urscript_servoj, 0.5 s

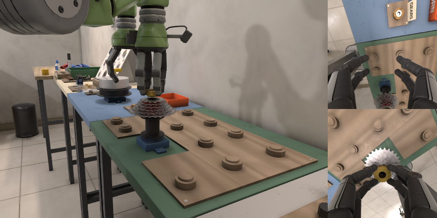R joints -35 -17 41 90 62 -151 -135, 362 1 141, 0 0 -100, -61 -79 0, 20, tips 19 -18 146, 18 18 146, -18 18 146, -18 -18 146. L joints 4 -34 55 89 124 143 -71, 382 220 141, 0 0 -100, 98 -19 0, 62, tips 18 39 146, 18 -39 147, -18 -39 147, -18 39 147. Torso joints 844. Base. Camera 104 -527 245, 47 85 -25, 88 -48 1
servoj([-0.6138, -0.3018, 0.7081, 1.5792, 1.0868, -2.6275, -2.3558]) # right
rq_move(214) # right
set_thumb([0.019, -0.018, 0.146]) # right
set_index([0.018, 0.018, 0.146]) # right
set_middle([-0.018, 0.018, 0.146]) # right
set_ring([-0.018, -0.018, 0.146]) # right
servoj([0.0746, -0.5902, 0.9686, 1.5470, 2.1666, 2.4886, -1.2422]) # left
rq_move(130) # left
set_thumb([0.018, 0.039, 0.146]) # left
set_index([0.018, -0.039, 0.147]) # left
set_middle([-0.018, -0.039, 0.147]) # left
set_ring([-0.018, 0.039, 0.147]) # left
set_torso([0.844])
set_base([0.000, 0.000, 0.0000])

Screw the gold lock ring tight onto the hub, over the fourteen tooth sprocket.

servoj([-0.6117, -0.2983, 0.6837, 1.5902, 1.0670, -2.6037, -2.3778]) # right
rq_move(243) # right
set_thumb([0.018, -0.008, 0.142]) # right
set_index([0.019, 0.004, 0.141]) # right
set_middle([-0.017, 0.005, 0.141]) # right
set_ring([-0.017, -0.005, 0.141]) # right
rq_move(128) # left
set_index([0.018, -0.040, 0.147]) # left
set_middle([-0.018, -0.039, 0.146]) # left
set_ring([-0.018, 0.040, 0.147]) # left
